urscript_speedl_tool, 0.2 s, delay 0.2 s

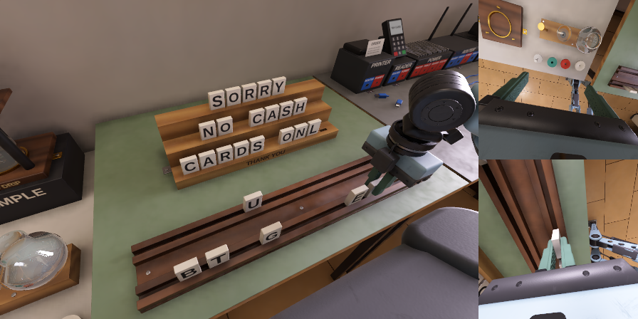R 293 381 287, 0 100 0, 40 0 -92, 11. L -463 173 20, 0 100 0, 91 0 41, 110. Base. Head -24 46. Camera 1290, 0 72 69, 100 0 0

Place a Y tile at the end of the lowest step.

speedl(in_tool([0.026, -0.096, -0.131, 0.00, 0.00, 0.00]), a=5) # right
rq_move(254) # right
speedl(in_tool([0.000, 0.000, 0.000, 0.00, 0.00, 0.00]), a=5) # left
rq_move(0) # left
set_base([0.000, 0.000, 0.00])
set_head([0.00, 0.00])
